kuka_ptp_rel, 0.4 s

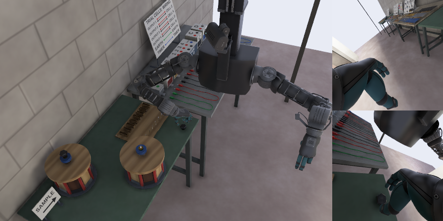R joints 47 54 -49 123 108 -96 -72, 328 -167 64, 0 0 -100, -73 69 0, 49, tips 15 15 124, 24 78 125, 6 79 125, -10 40 66. L joints 66 70 -31 92 74 -92 9, 546 488 282, -3 2 -100, -100 4 3, 71, tips 15 -4 124, 24 -90 125, 6 -89 125, -10 -41 66. Torso joints 229. Base. Camera 1488 306 1434, -63 -32 -71, -39 92 -6

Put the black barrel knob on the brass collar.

R: PTP_REL {A1 -0.68, A2 0.03, A3 -0.41, A4 -0.04, A5 -0.93, A6 0.42, A7 -1.04}
L: PTP_REL {A1 -0.04, A2 0.07, A3 0.02, A4 0.05, A5 0.05, A6 -0.01, A7 0.00}
L: GRIP(70.4)
